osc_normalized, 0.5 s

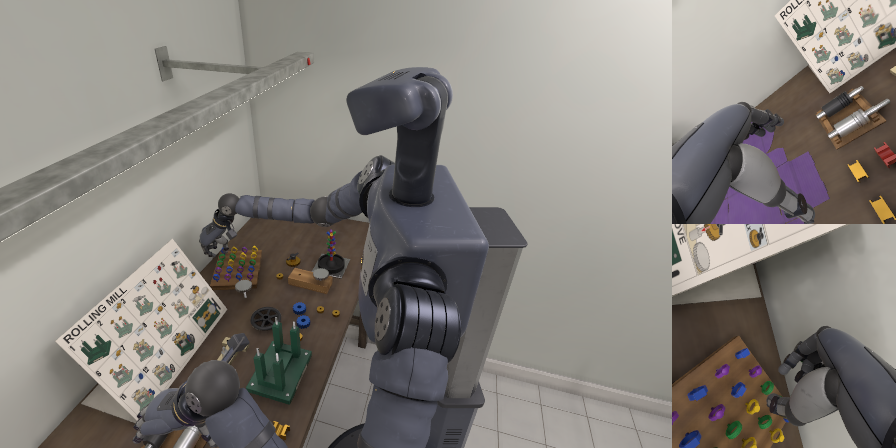R 598 -492 125, -11 -32 -94, 94 28 -20, 15, tips 15 26 125, 15 68 126, 6 44 74, -10 40 66, -22 39 60. L 455 239 289, 0 0 -100, -95 30 0, 96, tips 15 12 123, 21 -106 124, 4 -106 125, -13 -107 122, -28 -104 102. Base. Camera 190 622 981, -1 -84 -55, -100 0 1

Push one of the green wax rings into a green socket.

[0.139, -0.147, -0.253, -0.129, 0.070, 0.122, 0.68, 0.000, 0.000, 0.000, 0.000, 0.000, 0.000, 0.000, 0.000, 0.000, 0.000, 0.000, 0.000, 0.000, 0.000, 0.000, 0.000, 0.000, 0.000, 0.000, 0.000, 0.000, -1.00, 0.000, 0.000, 0.000, 0.000, 0.000, 0.000, 0.000, 0.000, 0.000, 0.000, 0.000, 0.000, 0.000, 0.000, 0.000, 0.000, 0.000, 0.000]
